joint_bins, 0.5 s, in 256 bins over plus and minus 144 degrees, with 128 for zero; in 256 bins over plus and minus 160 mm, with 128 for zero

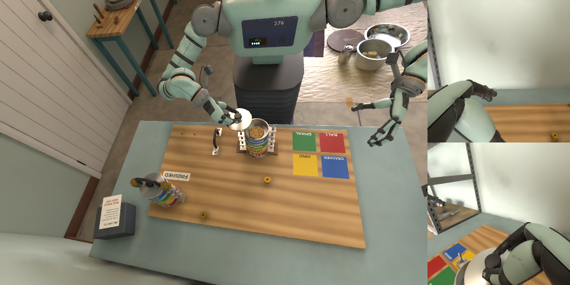R joints 44 44 -12 123 101 -86 82, 456 -78 232, -25 72 -64, 95 32 -1, 10, tips 13 23 104, 13 53 105, 5 38 52. L joints 39 111 -35 128 88 -16 86, 480 265 246, 20 -74 -64, -97 -22 -4, 81, tips 13 16 100, 17 -94 102, 3 -95 102. Torso joints 207. Base. Camera 835 16 775, -44 -25 -86, -17 97 -19

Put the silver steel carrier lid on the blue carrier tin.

128 121 120 129 114 130 133 0 128 128 128 128 128 128 128 128 128 128 128 128 128 128 128 128 255 128 128 128 128 128 128 128 128 128 128 128 128 128
